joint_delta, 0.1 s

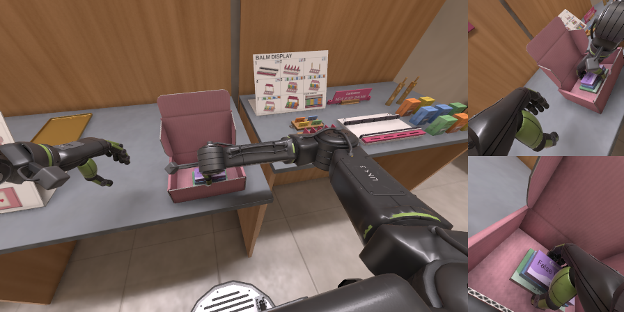R joints 78 22 -91 106 40 -85 87, 489 -15 867, 1 0 -100, 100 -1 1, 70, tips 15 3 124, 22 88 125, 4 88 125, -13 89 122, -28 84 109. L joints 63 71 -49 129 71 -64 27, 444 217 1018, 17 -9 -98, -85 48 -19, 50, tips 15 -14 124, 21 -79 126, 4 -80 125, -12 -79 121, -28 -82 109. Torso joints 386. Base. Camera 101 -17 1357, 68 -16 -71, -23 -97 0

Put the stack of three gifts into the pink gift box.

R499500500499502501499507t500496500i500504500m500505500r500505500l500505500 L500500500500500500500501t500499500i500500500m500500500r500500500l500500500 B500500500
